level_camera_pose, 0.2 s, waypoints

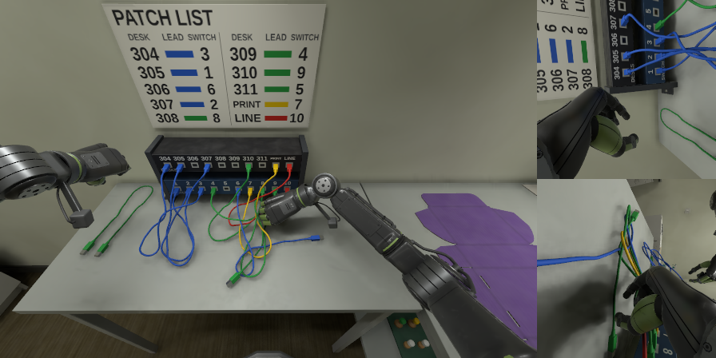R -2 524 408, -43 74 51, -76 0 -65, 15, tips 15 26 124, 15 69 125, 7 43 74, -10 40 66, -21 39 60. L -405 340 390, -55 71 44, -62 0 -78, 16, tips 15 -25 124, 15 -68 125, 6 -44 74, -10 -40 66, -22 -39 59. Base. Head 0 42. Camera 1351, 0 67 75, 100 0 0
R499631352457574551424500435015t500500500i500500500m500500500r500500500l500500500 L399585347445571544438500422016t500500500i500500500m500500500r500500500l500500500 B500500500 E500500

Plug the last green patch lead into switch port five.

R499632352457574551424500435016r500500502l500500501 L399585348445571544437500422016i500499500
